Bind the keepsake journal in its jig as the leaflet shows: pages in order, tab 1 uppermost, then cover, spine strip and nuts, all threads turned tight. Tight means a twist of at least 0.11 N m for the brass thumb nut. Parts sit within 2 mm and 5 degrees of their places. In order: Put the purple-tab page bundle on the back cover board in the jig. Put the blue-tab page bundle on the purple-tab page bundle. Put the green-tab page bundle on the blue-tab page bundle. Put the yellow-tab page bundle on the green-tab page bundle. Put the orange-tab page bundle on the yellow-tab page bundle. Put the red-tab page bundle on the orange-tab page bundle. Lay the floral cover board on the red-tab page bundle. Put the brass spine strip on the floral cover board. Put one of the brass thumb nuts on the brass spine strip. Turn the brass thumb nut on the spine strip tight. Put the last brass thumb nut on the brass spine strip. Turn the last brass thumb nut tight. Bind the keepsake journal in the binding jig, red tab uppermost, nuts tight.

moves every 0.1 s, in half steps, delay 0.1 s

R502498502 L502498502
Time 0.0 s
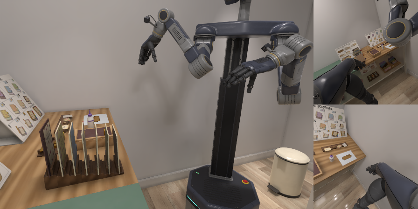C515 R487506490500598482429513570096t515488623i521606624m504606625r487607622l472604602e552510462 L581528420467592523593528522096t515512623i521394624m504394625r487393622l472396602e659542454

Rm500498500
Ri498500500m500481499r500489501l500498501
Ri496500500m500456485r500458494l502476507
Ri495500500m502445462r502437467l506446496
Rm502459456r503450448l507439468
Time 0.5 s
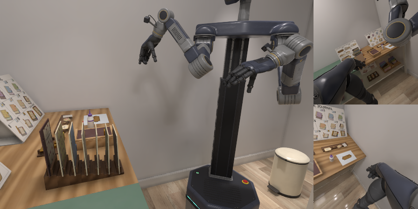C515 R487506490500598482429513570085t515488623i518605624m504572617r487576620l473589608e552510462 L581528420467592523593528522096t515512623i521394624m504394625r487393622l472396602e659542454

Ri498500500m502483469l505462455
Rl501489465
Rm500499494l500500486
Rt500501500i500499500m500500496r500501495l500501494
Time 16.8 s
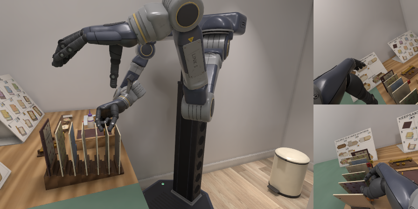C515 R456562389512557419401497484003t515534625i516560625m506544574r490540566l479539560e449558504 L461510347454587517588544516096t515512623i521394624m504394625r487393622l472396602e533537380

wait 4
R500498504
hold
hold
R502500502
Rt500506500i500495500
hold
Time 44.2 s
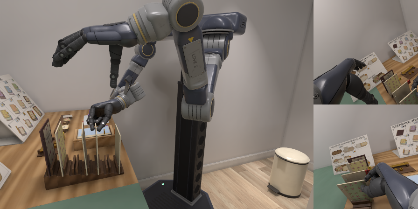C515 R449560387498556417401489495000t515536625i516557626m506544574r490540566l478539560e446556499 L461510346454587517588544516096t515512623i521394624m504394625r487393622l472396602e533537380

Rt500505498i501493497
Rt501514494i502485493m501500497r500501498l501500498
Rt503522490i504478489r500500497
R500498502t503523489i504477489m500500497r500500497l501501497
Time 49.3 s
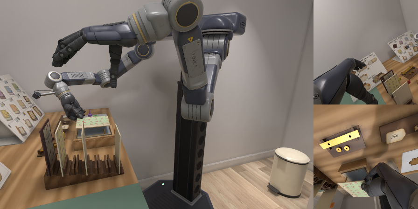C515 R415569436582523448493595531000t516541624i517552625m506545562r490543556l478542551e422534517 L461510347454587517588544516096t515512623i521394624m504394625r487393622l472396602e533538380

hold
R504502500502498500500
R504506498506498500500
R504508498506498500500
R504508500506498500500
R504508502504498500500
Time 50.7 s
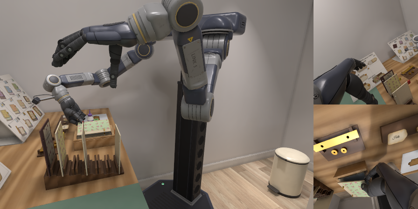C515 R416575435583529453491592539000t516541624i517552625m506545562r490543556l478542551e421532514 L461510347454587517588544516096t515512623i521394624m504394625r487393622l472396602e533537380

R502502500508500504500
R502500500504500502500
hold
hold
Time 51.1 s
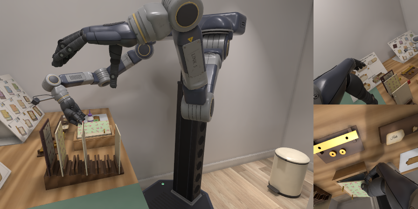C515 R416576435583533454489589544000t516541624i517552625m506545562r490543556l478542551e420531513 L461510347454587517588544516096t515512623i521394624m504394625r487393622l472396602e533537380

hold
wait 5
Rt503513495i502487495
Rt500501500i500499500
Rt500499500i500501500
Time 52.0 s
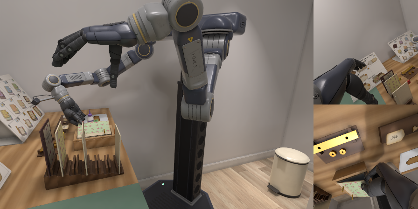C515 R416576435583533454489589544000t516540624i518553626m506545562r490543556l478542551e420531513 L461510347454587517588544516096t515512623i521394624m504394625r487393622l472396602e533537380

Rt500497500i499502500
Rt500497499i499503499
Rt500495500i499506500m500499502r500499502l500499501
Rm500499505r500498503l500499503
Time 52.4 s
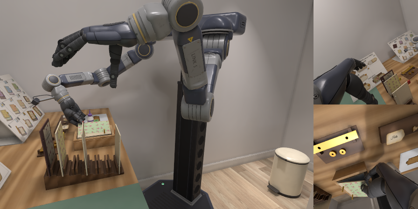C515 R416576435583533454489589544000t516537624i517556625m506545562r490543556l478542551e420531513 L461510347454587517588544516096t515512623i521394624m504394625r487393622l472396602e533537380

Ri499504500m500497506r500498507l501498506
R500498502m500499507r500500505l501500504
R494498506m500500504r500499503l501500502
R490496508m500501504r500500502l500500502
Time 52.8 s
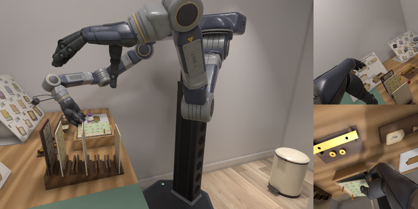C515 R416576435583533454489589544003t516533624i516561625m506542569r490541562l478540556e420531513 L461510347454587517588544516096t515512623i521394624m504394625r487393622l472396602e533537380

R486496510t499499500r500500502
R484496512m500500502r500500502
R482496512m500500502r500500502l500500502
R484496512
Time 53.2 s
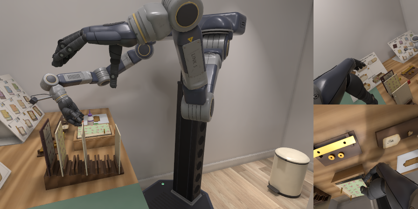C515 R412575437583533454489589544004t515533624i516561625m506543573r490541564l478540558e419530513 L461510347454587517588544516096t515512623i521394624m504394625r487393622l472396602e533537380

R488498510r500499501l501500501
R490498506l501499501
hold
hold
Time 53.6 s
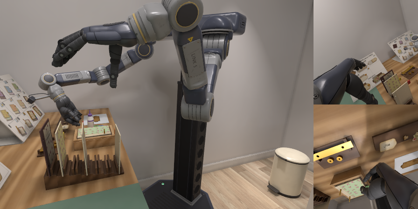C515 R409575439583533454489589544004t515533624i516561625m507543574r490540566l479539559e418529513 L461510347454587517588544516096t515512623i521394624m504394625r487393622l472396602e533537380

hold
R504480500496498510500t501502500i500498500
R504460498490496520500t501511497i501490497m500500498r500500498l500500498
R506448494482496526500t500505499i500496499m499500500r500501500l500500499e500492536
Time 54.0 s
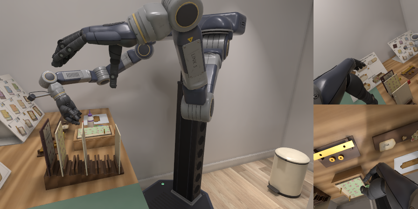C515 R409572438581536454484589542003t515534624i516560625m506543574r490540566l479539560e418529514 L461510347454587517588544516096t515512623i521394624m504394625r487393622l472396602e533537380

R508446490474494528500t501512496i502489496m500500498r500501498l500501498e504496538
R508454484466490532500t500499501i500501501m500500501r500500501l500500501e512506536
R508464476460488532500t501505498i501495498m500500498r500500498l500500499
R510470472456486530500t500493502i499506502m500500501r500500502l500500501
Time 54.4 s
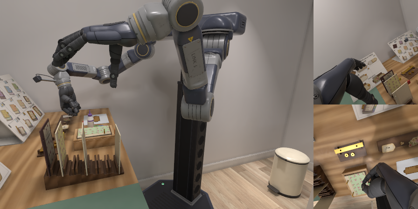C515 R410563436576543451465590525000t516541622i517553623m506543573r490541565l479539558e420528522 L461510347454587517588544516096t515512623i521394624m504394625r487393622l472396602e533537380

R510474472456484532500r500500501l500500501
R510476472456486532500t499494502m500500502
R510476470454486532500e534536518
R510474472454486532500
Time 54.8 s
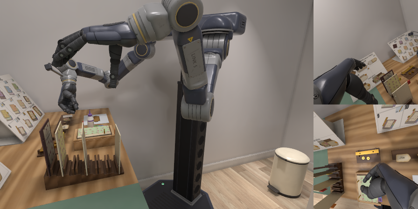C515 R412557428571543444441579486001t515535624i516559625m506543574r490540566l478539559e426536527 L461510347454587517588544516096t515512623i521394624m504394625r487393622l472396602e533537380

R510476472456486532500
R510476470456486530500
R510476468458488532500
R514480458468498534500
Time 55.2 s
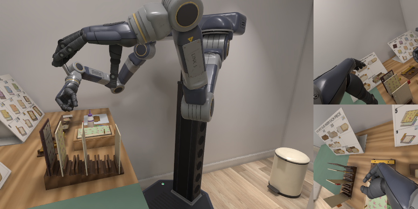C515 R413552422568539438429557458002t515534625i516559625m506543575r490540566l478539559e435544529 L461510347454587517588544516096t515512623i521394624m504394625r487393622l472396602e533537380

R521484446480508536500e520522484
R527488436492520534500e506512476
R529488428500528532500e494506464
R531490424502532532500e495510444
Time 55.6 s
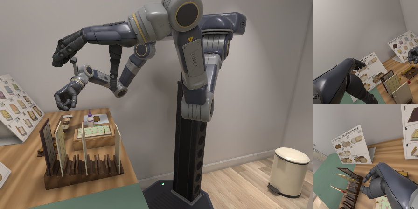C515 R416549410554545429416529455002t515534624i516559625m506543575r490540566l478539559e440550526 L461510347454587517588544516096t515512623i521394624m504394625r487393622l472396602e533537380

R533492422504534532500e501516424
R531498426504532528500e503514416
R525504434502526522500e503506424
R517512446500516514500
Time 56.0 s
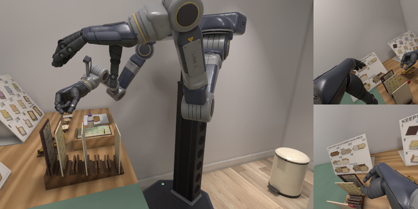C515 R422548391522557421403507478002t515534624i516559625m506543575r490540566l478539559e439552511 L461510346454587517588544516096t515512623i521394624m504394625r487393622l472396602e533537380

R510516464500508506500
R506512480
R502506492
hold
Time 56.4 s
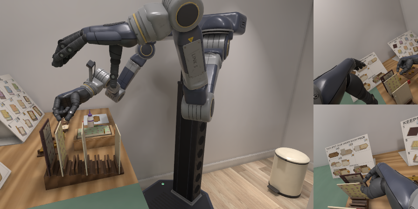C515 R423551384515558420401503483002t515534625i516559625m506543575r490540566l478539559e440552502 L461510347454587517588544516096t515512623i521394624m504394625r487393622l472396602e533537380

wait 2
R502500502
R502500500
R504504494
R504508490
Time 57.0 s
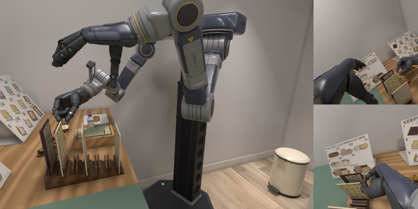C515 R423552383515558420401503483002t515534624i516559625m506543575r490540566l478539559e440552502 L461510347454587517588544516096t515512623i521394624m504394625r487393622l472396602e533537380

R504512484
R506514480
R506514482
R504510486
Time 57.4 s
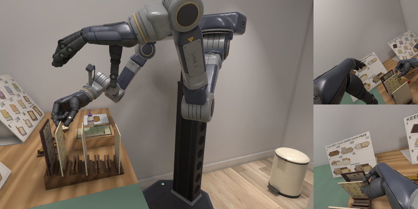C515 R424555379515558420401503483002t515534625i516559625m506543575r490540566l478539559e440552499 L461510347454587517588544516096t515512623i521394624m504394625r487393622l472396602e533537380

R502504494
hold
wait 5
Rt500506500i500496500
hold
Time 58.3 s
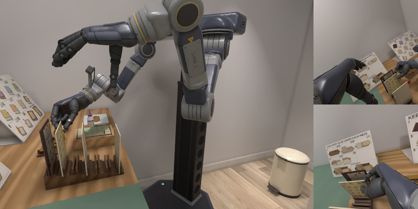C515 R425556378515558420401503483002t515534624i516559625m506543575r490540566l478539559e440552498 L461510347454587517588544516096t515512623i521394624m504394625r487393622l472396602e533537380

Rt500506500i500495500
Rt500505500i500495500
Rt500502499i500498499
Rt501510496i502490496m500500498r500500499l501500499
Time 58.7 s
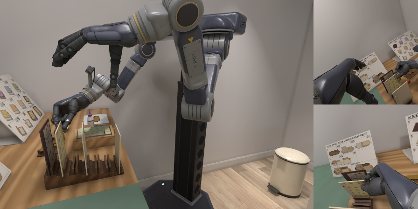C515 R425556378515558420401503483000t515540625i516555626m506543575r490540566l478539559e440552498 L461510347454587517588544516096t515512623i521394624m504394625r487393622l472396602e533537380

R500500502t502519492i503482492m500500497r500500497l501500497
Rt503524489i504477489m500500497
R500496504m500500497r500500497l501500497
R500488504500496498500m500500497r500500497l501501498
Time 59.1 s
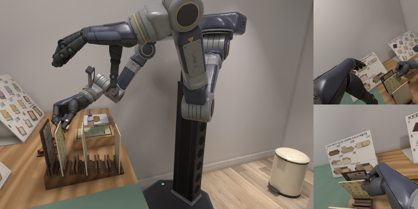C515 R425556378515558420401503483000t515541624i516554625m506543572r490540564l479539557e440552498 L461510346454587517588544516096t515512623i521394624m504394625r487393622l472396602e533537380

R498478506500494498500m500500497l501501498
R496472510500494496500i503477489m500500497r500500497l500500498e476484504
R492466520500494496500
R488456532500496498500m500500497r500501497l500500498
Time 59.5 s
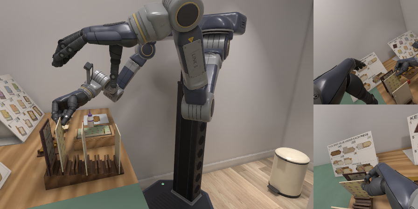C515 R424552379519558421402505480000t515542624i518554625m506544568r490540560l479540554e437550498 L461510346453587517588544516096t515512623i521394624m504394625r487393622l472396602e533537380

R484452548500498498500
R479456564t503522490m500500497l500501498e488492542
R473466578502500496500r499501498
R467480588504500494500
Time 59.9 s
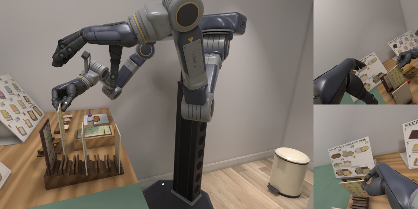C515 R421543389521558421403506478000t515542624i517554625m506544565r491541558l479540552e435548505 L461510346454587517588544516096t515512623i521394624m504394625r487393622l472396602e533537380

R469490586504500492500m500501499r499501499l500501499
R475496576506500486500e505496550
R483500560510500480500e492486534
R492504544514502474500e482482516
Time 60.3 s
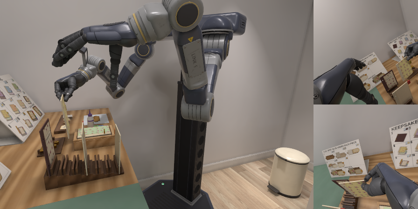C515 R414540407525559423403514479000t515542624i517554625m506544563r490542556l478541551e437549518 L461510347454587517588544516096t515512623i521394624m504394625r487393622l472396602e533537380

R496508532514502470500e476480504
R496510528516502468500e476478500
R498508528516504468500e478478498
R500508530516504468500e480480498
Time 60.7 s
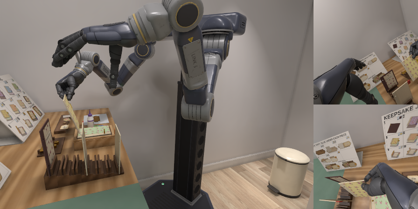C515 R413542414535560428407533482000t515542624i517554625m506545563r490542556l478541551e433545520 L461510347454587517588544516096t515512623i521394624m504394625r487393622l472396602e533537380

R500510530516502468500e480482498
R500510528516502468500
R500510528516502468500
R500510528516502468500t505522491r500501500
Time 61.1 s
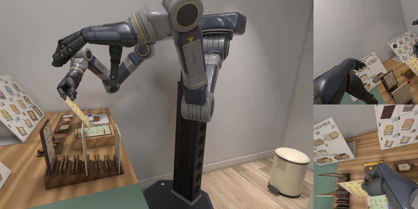C515 R413544421550558435420559492000t515542624i517554625m506545563r490542556l478541551e429542520 L461510347454587517588544516096t515512623i521394624m504394625r487393622l472396602e533537380

R502514526516502468500
R502520524516502468500
R502528520516502468500
R502536518516504468500
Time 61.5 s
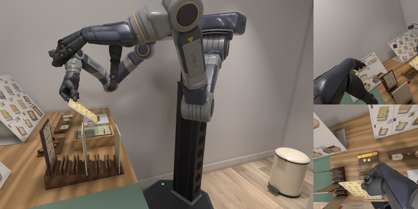C515 R413547426560552440434576500000t515542624i517553625m506545563r490543556l478541551e427540519 L461510347454587517588544516096t515512623i521394624m504394625r487393622l472396602e533537380

R504540516516504468500e496496494
R504542516516502468500
R504542516516502468500
R504542516516502468500
